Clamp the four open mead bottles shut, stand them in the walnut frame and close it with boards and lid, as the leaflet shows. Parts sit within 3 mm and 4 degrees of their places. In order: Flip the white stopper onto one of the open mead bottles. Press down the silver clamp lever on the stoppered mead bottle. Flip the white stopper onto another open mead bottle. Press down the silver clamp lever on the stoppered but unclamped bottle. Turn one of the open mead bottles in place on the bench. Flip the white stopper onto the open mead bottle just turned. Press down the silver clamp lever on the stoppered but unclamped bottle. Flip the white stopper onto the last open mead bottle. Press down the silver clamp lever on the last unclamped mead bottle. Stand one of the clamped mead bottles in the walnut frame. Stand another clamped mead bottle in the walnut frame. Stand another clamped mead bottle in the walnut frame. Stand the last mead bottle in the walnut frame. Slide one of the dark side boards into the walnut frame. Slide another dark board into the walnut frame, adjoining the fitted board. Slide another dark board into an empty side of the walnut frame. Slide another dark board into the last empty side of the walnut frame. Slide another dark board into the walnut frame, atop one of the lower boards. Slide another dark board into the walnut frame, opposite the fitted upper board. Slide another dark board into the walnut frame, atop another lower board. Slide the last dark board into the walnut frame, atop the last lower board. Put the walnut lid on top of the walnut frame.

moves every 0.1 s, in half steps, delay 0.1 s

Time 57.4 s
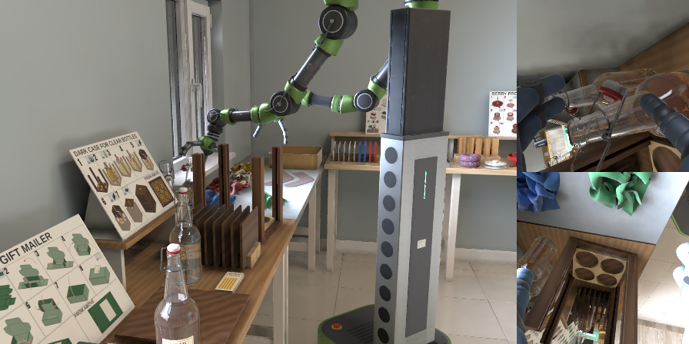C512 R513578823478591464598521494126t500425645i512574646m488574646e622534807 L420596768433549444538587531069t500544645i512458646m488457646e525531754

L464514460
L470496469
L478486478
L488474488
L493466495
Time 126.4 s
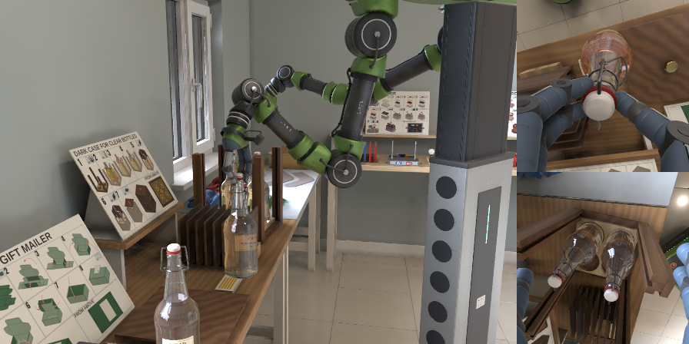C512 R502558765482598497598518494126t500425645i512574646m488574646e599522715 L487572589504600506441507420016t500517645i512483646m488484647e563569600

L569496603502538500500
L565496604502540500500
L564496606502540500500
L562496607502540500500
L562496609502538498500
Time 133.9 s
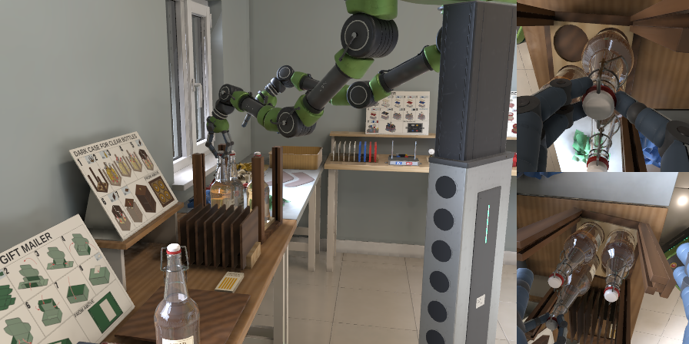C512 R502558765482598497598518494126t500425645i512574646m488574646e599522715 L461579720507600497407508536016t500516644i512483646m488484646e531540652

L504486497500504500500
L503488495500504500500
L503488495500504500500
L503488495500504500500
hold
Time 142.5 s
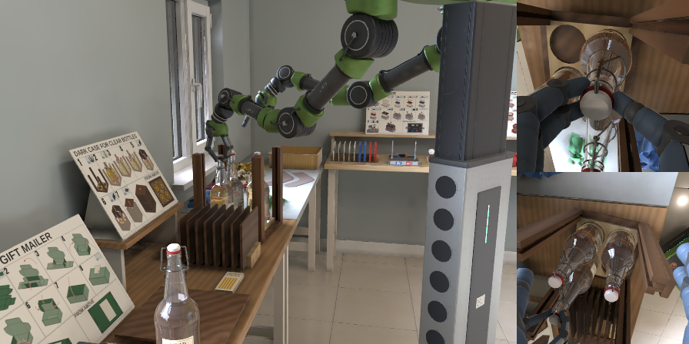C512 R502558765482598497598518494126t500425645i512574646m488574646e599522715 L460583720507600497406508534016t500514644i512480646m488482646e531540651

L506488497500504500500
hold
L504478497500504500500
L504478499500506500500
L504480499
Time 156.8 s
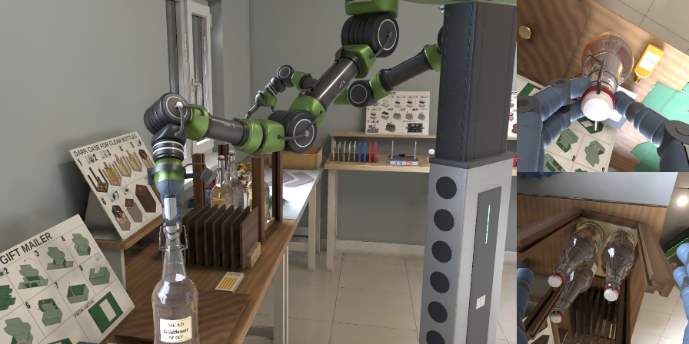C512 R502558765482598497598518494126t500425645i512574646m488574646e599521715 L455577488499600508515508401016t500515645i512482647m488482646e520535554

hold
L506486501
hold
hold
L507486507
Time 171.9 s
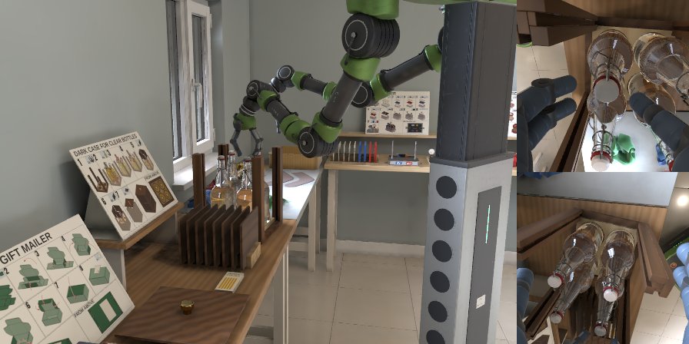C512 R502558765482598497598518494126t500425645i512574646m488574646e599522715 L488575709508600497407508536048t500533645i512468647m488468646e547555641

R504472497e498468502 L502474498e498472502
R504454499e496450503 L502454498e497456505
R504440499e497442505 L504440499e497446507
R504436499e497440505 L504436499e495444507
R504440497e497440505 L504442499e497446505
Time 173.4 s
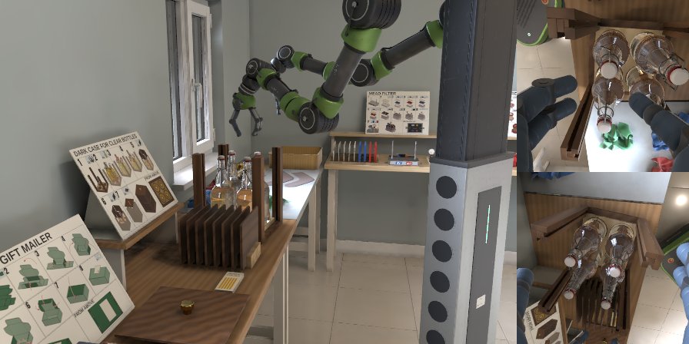C512 R502539765482598497598518494126t500425645i512574646m488574646e599502715 L488557706508600497407508536042t500530646i512471647m488471646e548537639

L502536400502496502500t500488500i500513500m500512500
L501548380502494502500t500496499i500504499m500502499
L501558370500494502500t500487495i500511496m500510497
L505572369500494502500t500498500i500502500m500501500
L508582375501494504500t500489497i500509498m500509498
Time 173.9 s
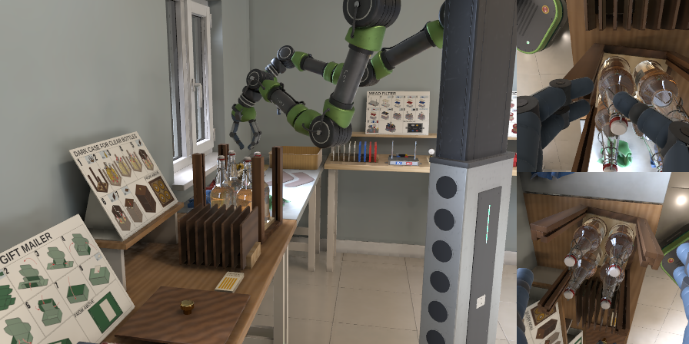C512 R502539765482598497598518494126t500425645i512574646m488574646e599502715 L488568681506600499405506532012t500514643i512486645m488484645e558546620

L511592380501492506500t500503503i500498502m500499502
L512598386499492506500t500496499i500504499m500504499
L513606392499492506500t500505502i500496501m500498501
L512608398499492506500i500497501
L512608410501494506500m500498501
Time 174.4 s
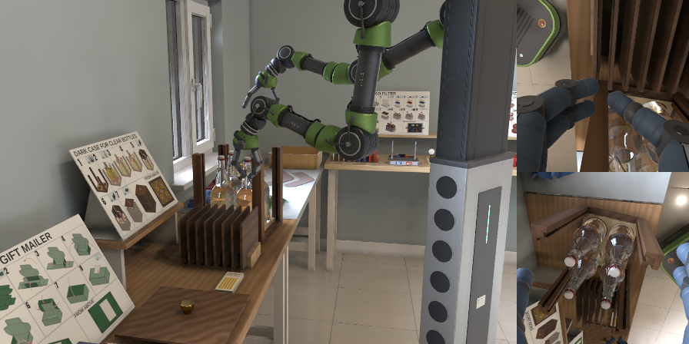C512 R502539765482598497598518494126t500425645i512574646m488574646e599502715 L489591656502600500404502526013t500515645i512486646m488485646e575550603

L511602425501494506500
L510586452
L506568475
L505540491
hold
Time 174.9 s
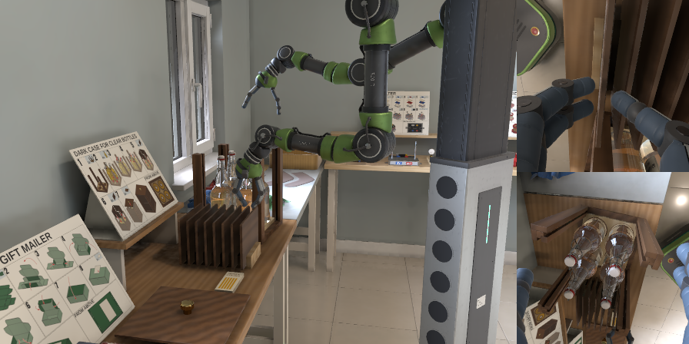C512 R502539765482598497598518494126t500425645i512574646m488574646e599502715 L491608646500600500403500524016t500517645i512484647m488484646e582550598

hold
hold
hold
L502508500
L500518502
L501526504
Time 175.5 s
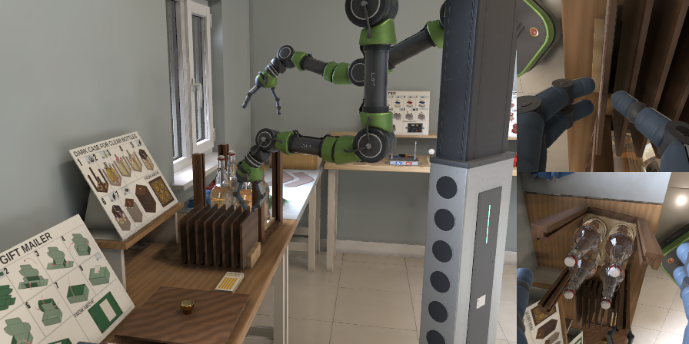C512 R502539765482598497598518494126t500425645i512574646m488574646e599502715 L491611646500600500403500524016t500517645i512484647m488484646e582550598

L502528502
L502528500500498502500
L502526500
L502516500
hold
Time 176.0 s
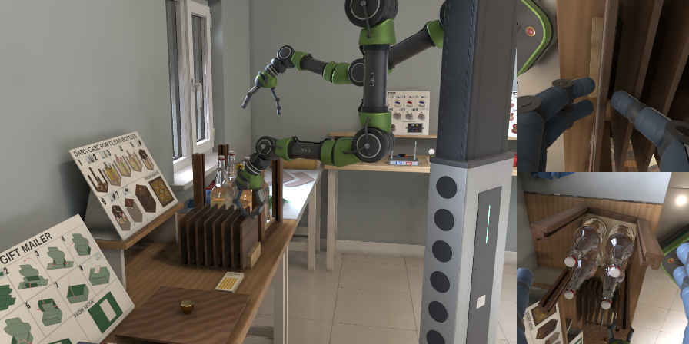C512 R502539765482598497598518494126t500425645i512574646m488574646e599502715 L490617646499600500403499523016t500517645i512484647m488484646e582550598

hold
hold
R515506495497504507500 Lt500496500i500505500m500504500
R531514490492506514500
R554530484486512523500 Lt500496500i500505500m500504500
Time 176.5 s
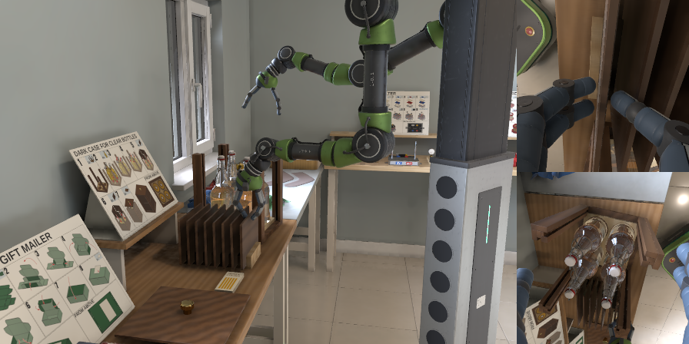C512 R504540764479598496597521492126t500425645i512574646m488574646e602506714 L490617646499600500403499523010t500514645i512487647m488487646e582550598

R571538479483516529500 Lt500496500i500505500m500504500
R588550472478522538500 Lt500496500i500505500m500504500
R600556466475524543500 Lt500501500i500501499m500504500
R609560462474528547500 Lt500495498i500505498m500503499
R609560460474528547500 L502496500t500483491i500514493m500511494
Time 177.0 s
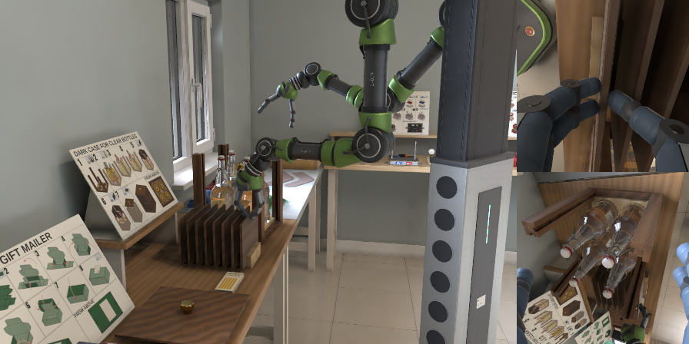C512 R522550758451586487585544472126t500425645i512574646m488574646e626533704 L490617646499600500403499523006t500513646i512490647m488490647e582550598

R603556461475528543500 L502486500t500472484i500521490m500519490
R589548466478526538500 L500472500t500471482i500524487m500522488
R570538473483520529500 L500450500
R551528479488514522500 L500430500
R530516488492508512500 L502404502499500496500t500473484
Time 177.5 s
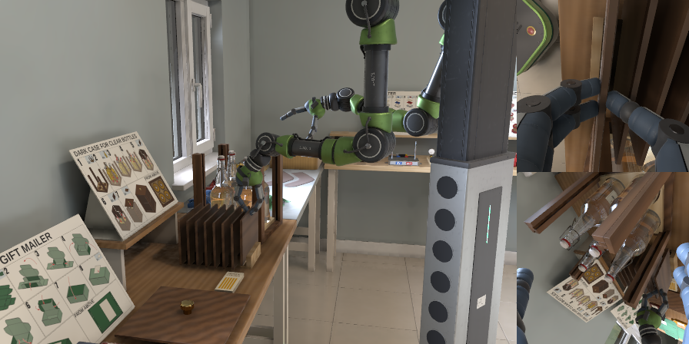C512 R539560751428568486564559450126t500425645i512574646m488574646e648547687 L490610646499600500403499523002t500510644i512491646m488491646e582550598

R513508494497504505500 L505386505496498491500
R504500499 L504370509496496489500
L501362516498494490500
L494358521499492496500
L487358529500490500500
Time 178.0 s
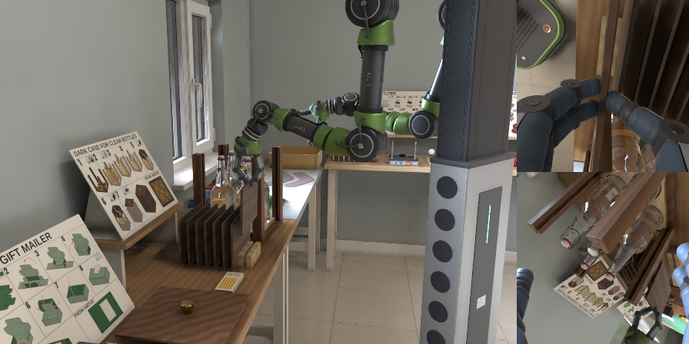C512 R540561751426566487562559448126t500425645i512574646m488574646e650547685 L491586649505600499402505520002t500510644i512491646m488491646e578551600

L480360536501488506500
L478364547502488510500
L482370558504490509500
L490376571504494509500
L503386585505500507500
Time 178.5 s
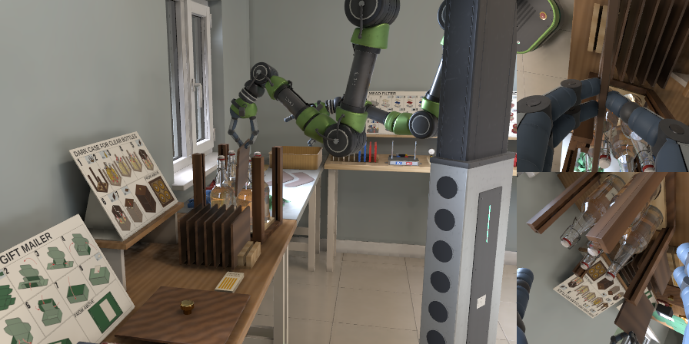C512 R541561751426566487562559448126t500425645i512574646m488574646e650547685 L486553660499600501401498512002t500510644i512491646m488491646e560548614

L517396596505504505500
L529414609503510504500
L539430617500512500500
L548450623499516496500
L555464626499516494500
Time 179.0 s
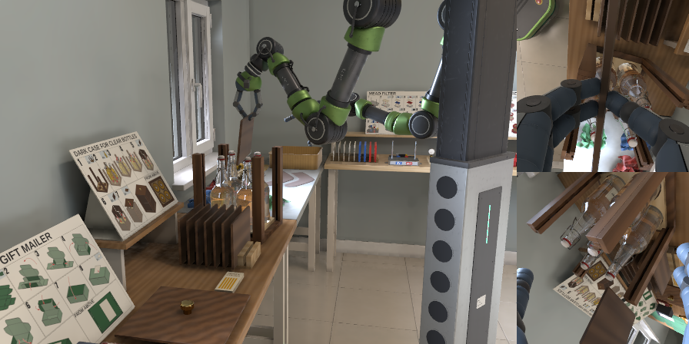C512 R541561751426566487562559448126t500425645i512574646m488574646e650547685 L492535685497600502402496519002t500510644i512491646m488491646e551541633

L561478627497516492500
L565488625494516491500
L563496617494514491500
L557500602496514491500
L542508574499510494500
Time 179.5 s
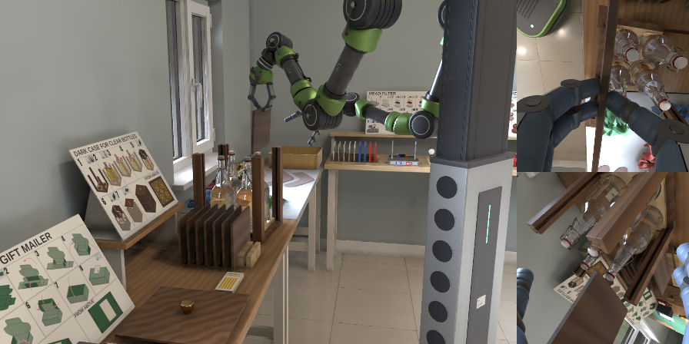C512 R541561751426566487562559448126t500425645i512574646m488574646e650547685 L504533710503600498404503529002t500510644i512491646m488491646e551534647

L526514544
L513512518502502498500
L505504505
hold
hold
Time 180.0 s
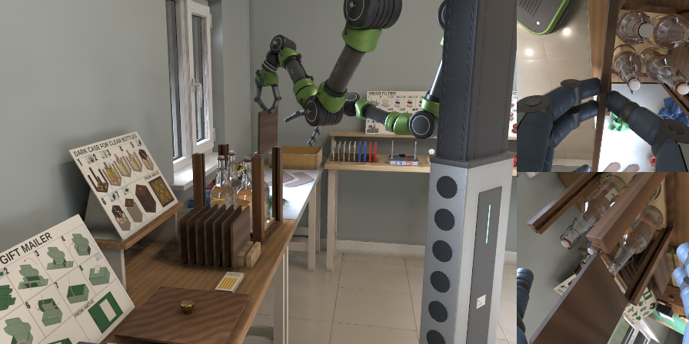C512 R541561751426566487562559448126t500425645i512574646m488574646e650547685 L508536718506600498406506533002t500510644i512491646m488491646e552531652

L502498498
hold
hold
R499498496
R497498494 Lt500474485m500523488
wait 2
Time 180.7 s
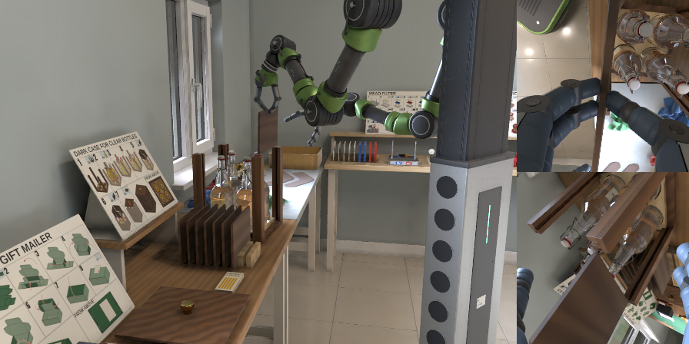C512 R540561751426566487562559448126t500425645i512574646m488574646e650547685 L508536718505600498406506533002t500510644i512491646m488491646e553531652

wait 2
L501498496
L503500493
hold
L503500493
L503500495
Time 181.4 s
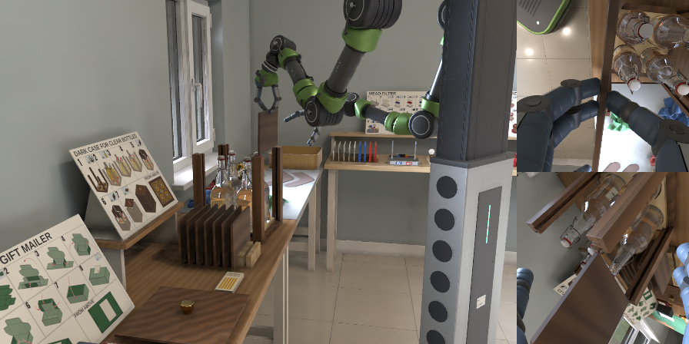C512 R540561751426566487562559448126t500425645i512574646m488574646e650547685 L508536717505600498406506533002t500510644i512491646m488491646e553532651

L503502495
L502504498
L502506498
L502508498
L502512498
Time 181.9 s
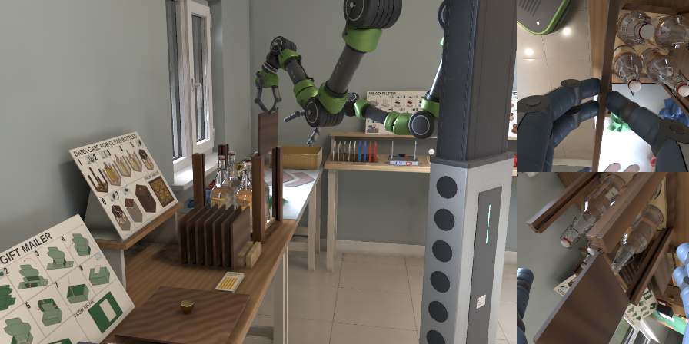C512 R540561751426566487562559448126t500425645i512574646m488574646e650547685 L508537717505600498406506533002t500510644i512491646m488491646e553532650

L502514498
hold
hold
L502498498
hold
hold
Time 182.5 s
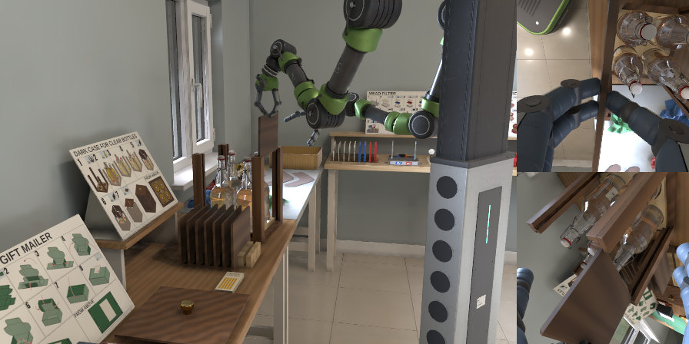C512 R540561751426566487562559448126t500425645i512574646m488574646e650547685 L508540717506600498406506533002t500510644i512491646m488491646e554533649

L500514498
L500532498
L498552500
L498560500
R500498498 L498566500
L500572500
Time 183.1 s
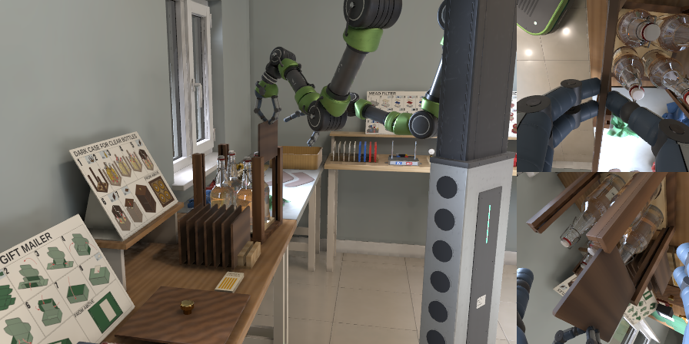C512 R540561751426566487562559448126t500425645i512574646m488574646e650547685 L508549718506600498406506533002t500510644i512491646m488491646e555536645

L502588498
L502602498
L502614498
L502618498t500475486i500524487m500523487
L502620498
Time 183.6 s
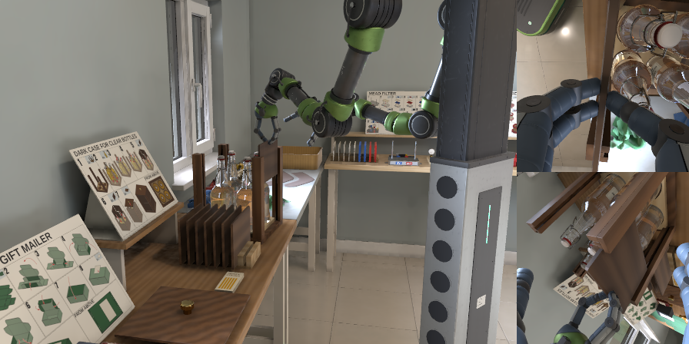C512 R540561751426566487562559448126t500425645i512574646m488574646e650547685 L508568718506600498406506533002t500510644i512491646m488491646e558539640

L501622496
L502620498
L501620496
L502612498
L502602498
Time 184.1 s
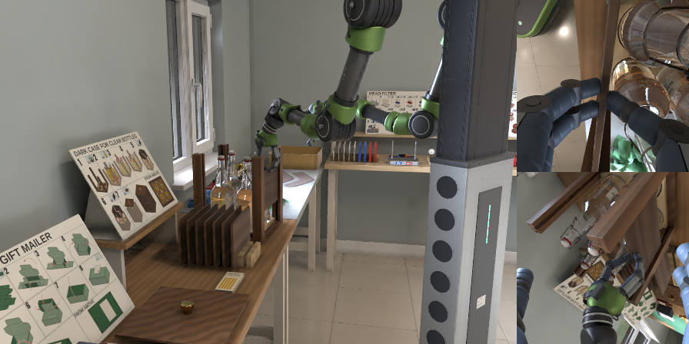C512 R540561751426566487562559448126t500425645i512574646m488574646e649547685 L508598718506600497406506533002t500510644i512491646m488491646e560542636

L502580498
L502560498
L500540498
L502528498
L502516498
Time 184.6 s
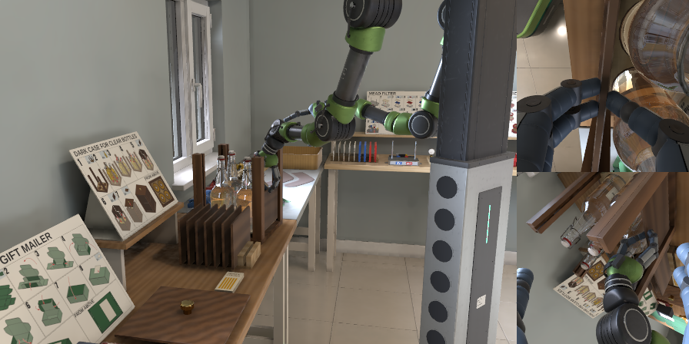C512 R540561751426566487562559448126t500425645i512574646m488574646e649547685 L508614718506600498406506533002t500510644i512491646m488491646e560541637

hold
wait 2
Lt500487494i500513494m500512494
Lt500501500i500501500m500501500
Lt500501500i500499500m500499500
Lt500502500i500497500m500497500
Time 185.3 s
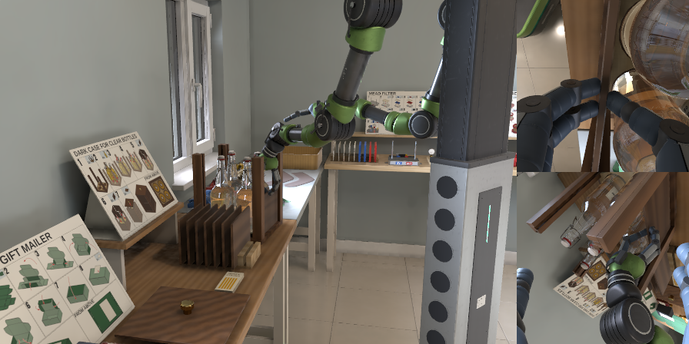C512 R540561751426566487562559448126t500425645i512574646m488574646e649547685 L508616718505600498406506533003t500511644i512491646m488491646e559541637

Lt500503500i500496500m500496500
hold
Li500497500
Li500497500m500498500
Lt500501501
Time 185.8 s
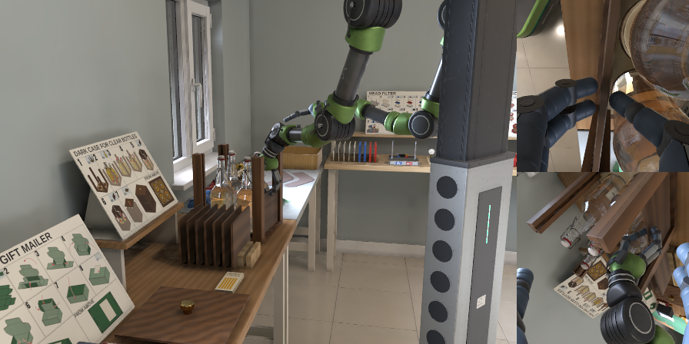C512 R540561751426566487562559448126t500425645i512574646m488574646e649547685 L508616718505600498406506533012t500515645i512486647m488486646e560541637

Lt500502501
L500488498m500499501
L500470498
L502442498
L502414498
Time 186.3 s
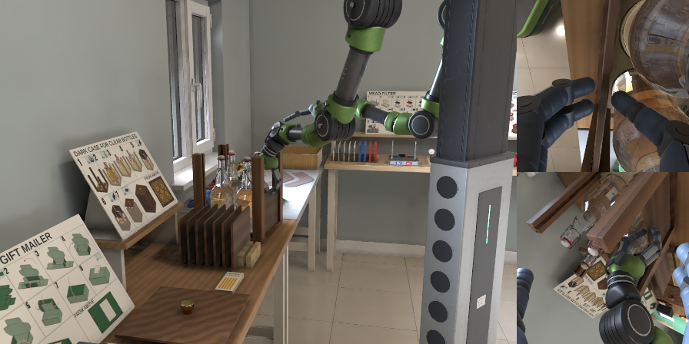C512 R540561751426566487562559448126t500425645i512574646m488574646e649547685 L508614718505600498406506533015t500517645i512484647m488484647e560541637

L502390500
L502372500
L500368486
L497370462502500500500
L492382432504498499500
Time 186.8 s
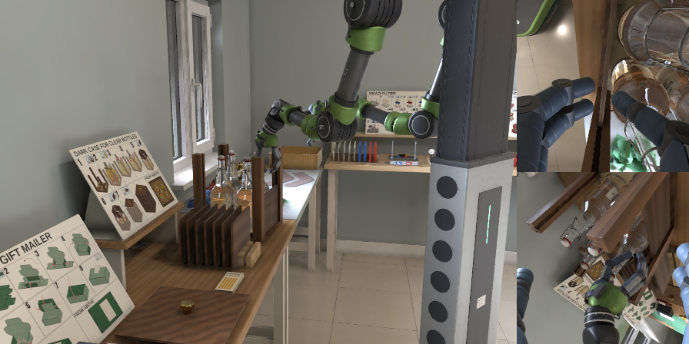C512 R540561751426566487562559448126t500425645i512574646m488574646e649547685 L508588717505600499406505533016t500517645i512484647m488484647e560543634

L487398405506498499500
L479416384508496501500
L473438371508496501500
L466466366508496501500
L459496363508496499500
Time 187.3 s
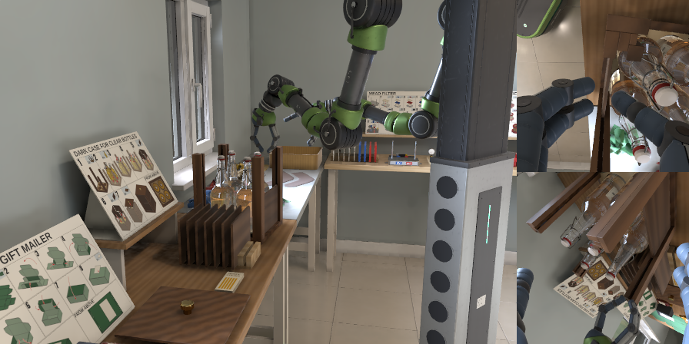C512 R540561751426566487562559448126t500425645i512574646m488574646e649547685 L504568694505600505405503531016t500517645i512484647m488484647e564547619

L454528370506496499500
L452554379506494499500
L452576389506494501500
L452590399506494501500
L455600406506494501500
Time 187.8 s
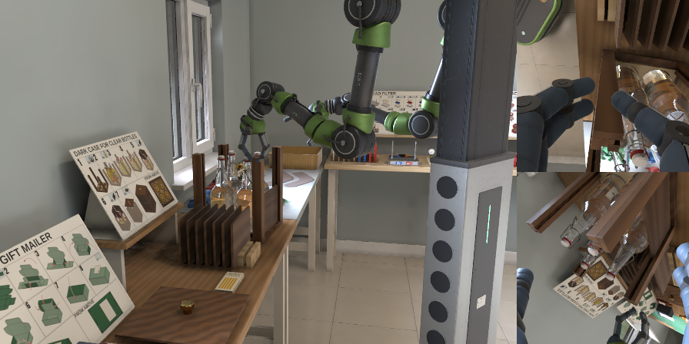C512 R540561751426566487562559448126t500425645i512574646m488574646e649547685 L494575670505599511404502528016t500517645i512484647m488484647e570550607

L456606414506494501500
L460610426507496503500
L467606439505496503500
L476594456505496503500
L487576474
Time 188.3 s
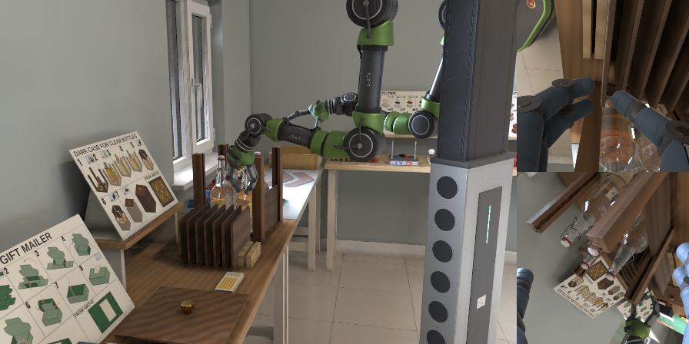C512 R540561751426566487562559448126t500425645i512574646m488574646e649547685 L484599652505599516403501524016t500517645i512484647m488484647e576551601

L498552488
hold
hold
L502500500
hold
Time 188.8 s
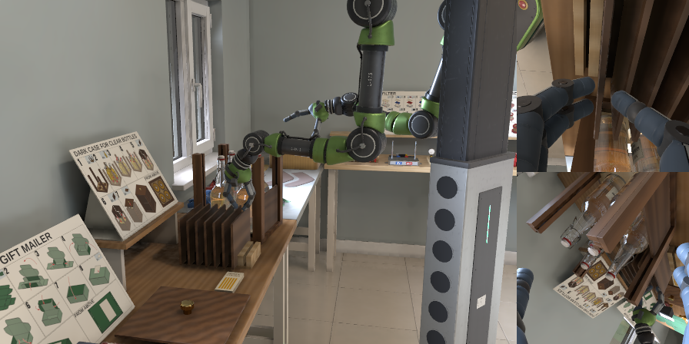C512 R540561751426566487562559448126t500425645i512574646m488574646e649547685 L483610649504598517403500523016t500517645i512484647m488484647e577551601

hold
L504508499
L506518499
L508528501500500498500
L506530501
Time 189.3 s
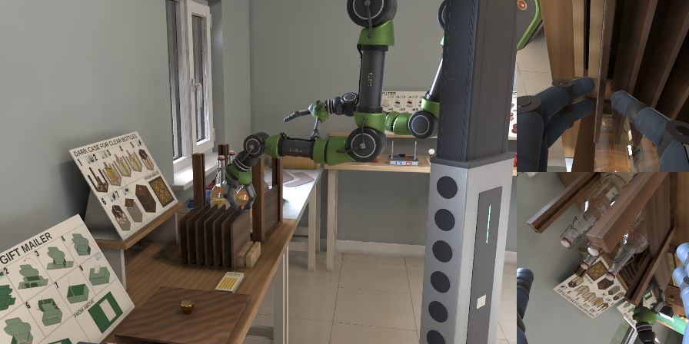C512 R540561751426566487562559448126t500425645i512574646m488574646e649547685 L483613649504599517403500523016t500517645i512484647m488484647e577551601

L502528500
L502526498
L502516498
hold
L502500500
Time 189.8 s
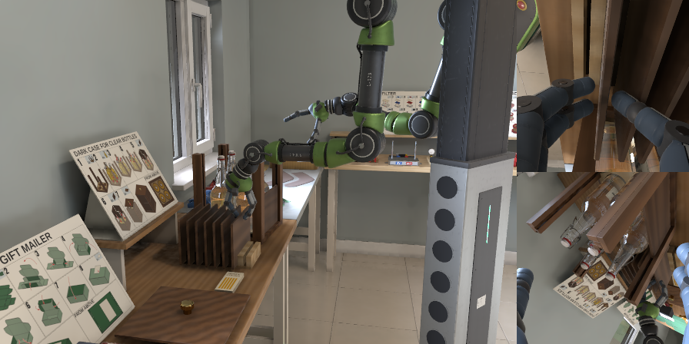C512 R540561751426566487562559448126t500425645i512574646m488574646e649547685 L483618649505599517403501523016t500517645i512484647m488484647e577551601

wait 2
R503496481500498502500 Lt500495500i500505500m500506500
R501492459502496502500
R502488429505492503500 Lt500495500i500505500m500506500
R501486404505488503500 Lt500495500i500505500m500506500
R502482384507484503500 Lt500499500i500505500m500501499
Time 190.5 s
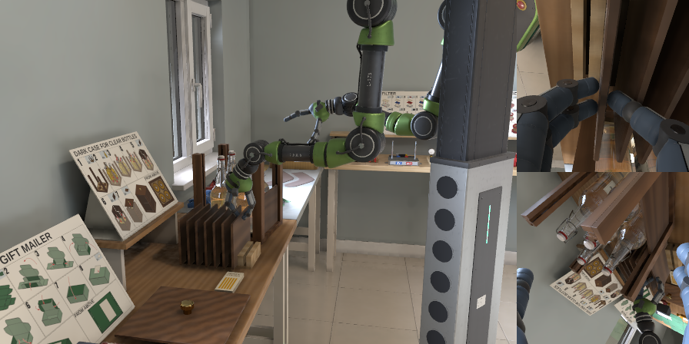C512 R540560743426565486563561451126t500425645i512574646m488574646e653549680 L483618649504599517403501523006t500512646i512489647m488489647e577551601

R501480370507482505500 Lt500498500i500501500m500503499
R500478362507482505500 Lt500487494i500509496m500511495
R499480360507480505500 L502496500t500476487i500517491m500519491
R499478360507480505500 L500486500t500470480i500523487m500525486
R501478360507480507500 L498472500t500471481
